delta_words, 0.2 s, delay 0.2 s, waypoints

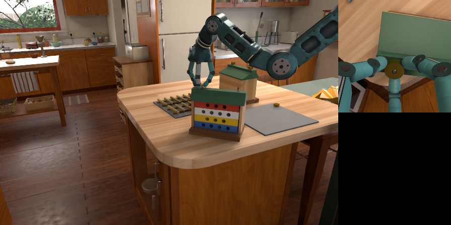R 118 257 962, 0 100 0, 70 0 -72, 27, tips 0 -22 152, 19 11 152, -20 11 152. Base. Camera 1377, -1 37 93, 100 3 0

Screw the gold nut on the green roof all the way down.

R up 1 cw 46 close 18t500512494i485492492m516491491 B500500500
